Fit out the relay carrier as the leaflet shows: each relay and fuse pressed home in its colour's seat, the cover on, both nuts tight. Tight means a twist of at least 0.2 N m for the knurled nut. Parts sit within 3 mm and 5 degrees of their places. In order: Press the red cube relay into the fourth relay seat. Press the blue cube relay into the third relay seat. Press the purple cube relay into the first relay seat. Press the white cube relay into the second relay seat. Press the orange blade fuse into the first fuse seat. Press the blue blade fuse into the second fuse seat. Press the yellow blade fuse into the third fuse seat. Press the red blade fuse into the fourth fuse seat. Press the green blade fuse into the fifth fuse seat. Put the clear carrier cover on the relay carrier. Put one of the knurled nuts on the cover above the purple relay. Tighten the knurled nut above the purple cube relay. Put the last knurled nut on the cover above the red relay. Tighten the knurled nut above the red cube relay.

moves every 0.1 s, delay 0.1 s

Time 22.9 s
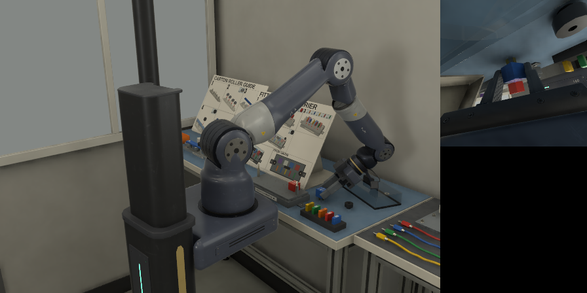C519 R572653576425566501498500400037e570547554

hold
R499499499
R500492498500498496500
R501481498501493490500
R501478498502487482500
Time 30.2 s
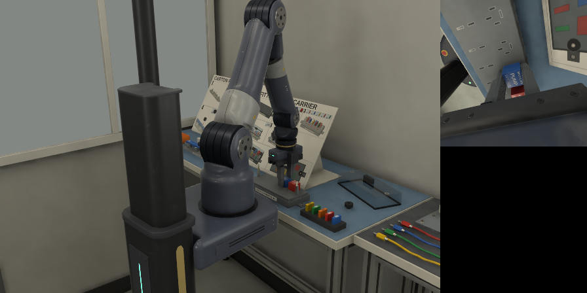C519 R545649589501600501583499556032e525513561

hold
R500490500
R500473500
R490466508
R473471523
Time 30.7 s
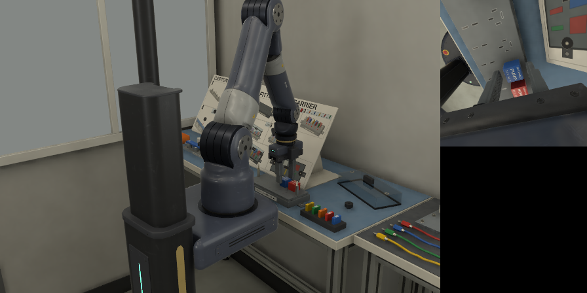C519 R545641590501600501583499556044e519508554

R462482535
R459491539
R458496539
R458498538
R459498538500500501500
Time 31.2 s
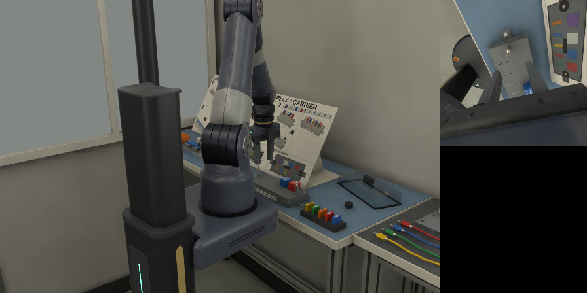C519 R524634610501600501582499557044e508509561

R459497539
R460496538500500501500
R460496538
R466496533
R473495526500500500500
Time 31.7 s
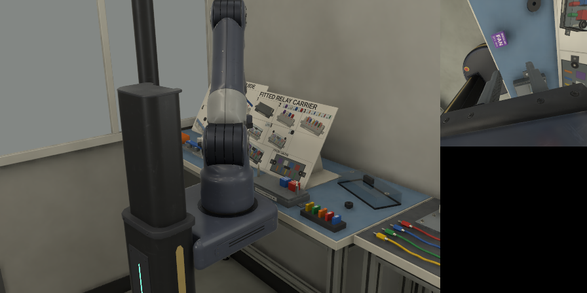C519 R504632629500600500582500557044e500513570

R484495516
R493497506
hold
hold
hold
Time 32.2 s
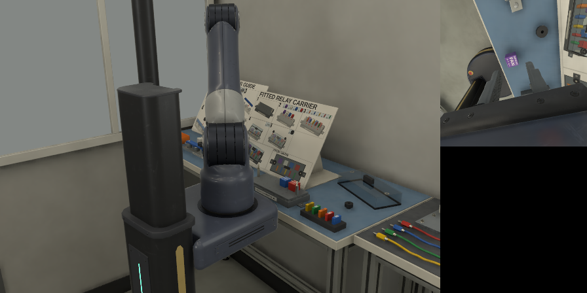C519 R496631637500600500583500557044e496516574

hold
hold
R502500499
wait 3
R500515495
R500531491
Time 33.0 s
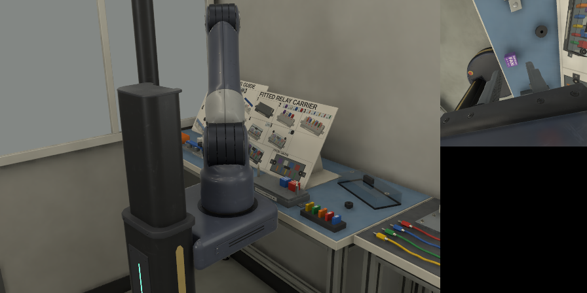C519 R497631637500600500582500557044e497516574

R499540491
R500540494
R500535496
R500525498
R500513499
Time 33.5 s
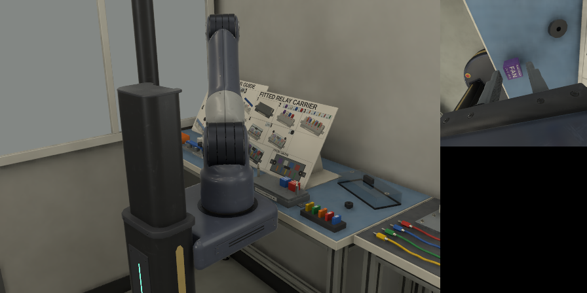C519 R496650634500600500583500556044e496524583

hold
R501499499
hold
R500499499500500500460
R500499499500500500460
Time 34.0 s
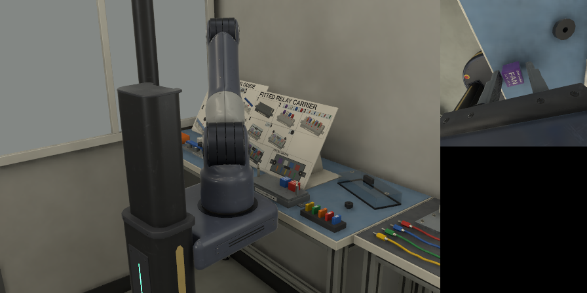C519 R496654634500600500583500557044e497526585

R500499499500500500460
hold
hold
hold
R500496499
R502480499
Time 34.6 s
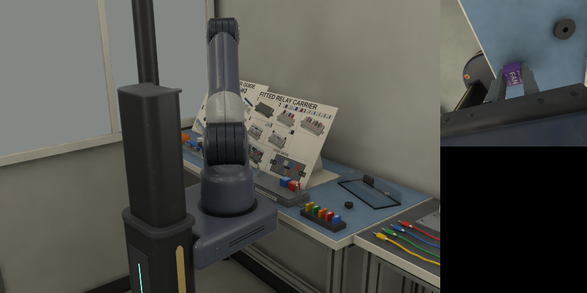C519 R496654634500600500583500556027e496525585

R505461496
R514453489
R524456481
R536469473
R545485467
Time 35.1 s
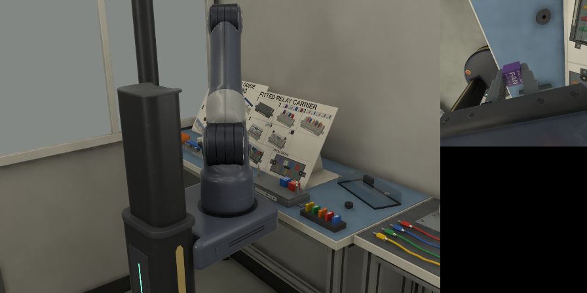C519 R504634628500600500582500557027e501512568

R549495464
R549500464499500499500
R546508467
R540517472
R525525482
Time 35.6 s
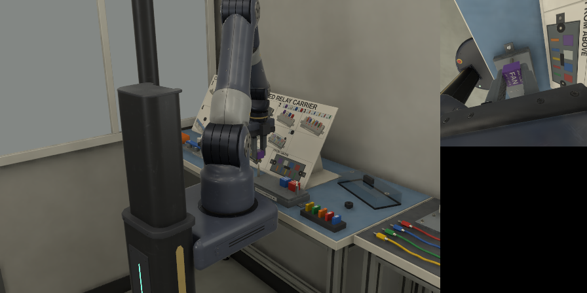C519 R529634610500600499583500556027e512509561

R510527492
R502518498
hold
R500500499
hold
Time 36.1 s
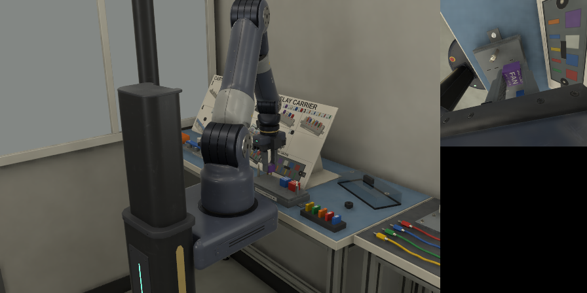C519 R534643607501600499582499557027e515513565

R500501499
R499505499
R499509499
R500508499
R500506499
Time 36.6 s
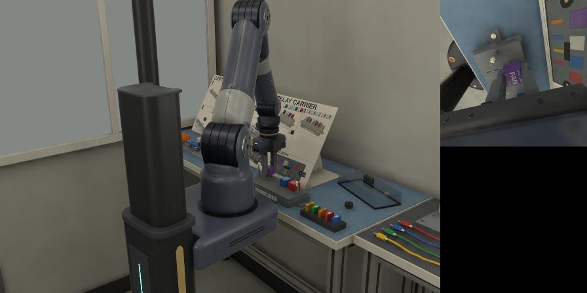C519 R533646607501600499583500556027e516514567

R500505499
R500505499
R500504499
hold
hold
R500508499
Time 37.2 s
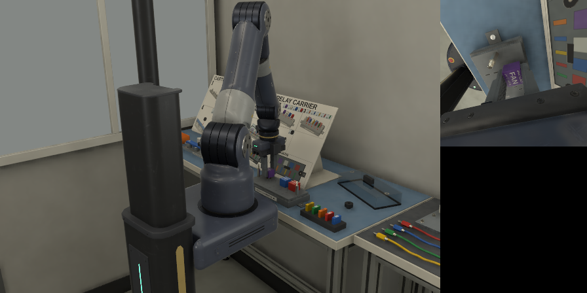C519 R533648607501600499583499556027e517515569

R500512499
R501513499
R501513499
hold
hold
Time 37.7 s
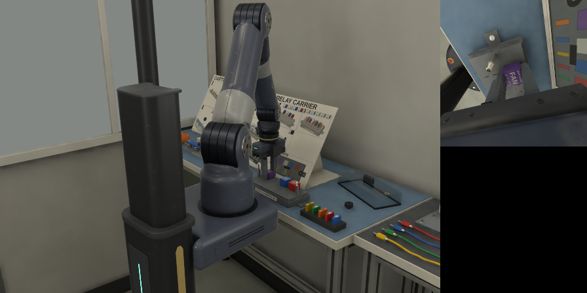C519 R533649607501600500583499556027e517516570

R500504499
R500499499
R500497499
hold
hold
R501497499500500500517
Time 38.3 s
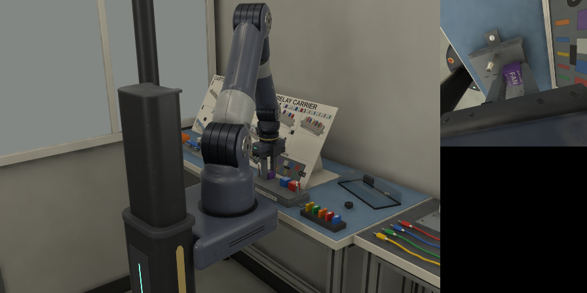C519 R533649607501600499583499556027e517516570

hold
R500498499
hold
R500489499
R500468499
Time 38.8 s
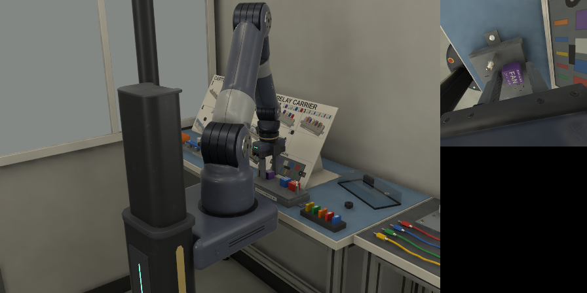C519 R533647607501600499582500557044e517515568

R493459510
R479464529
R472475539
R476484534
R485491521
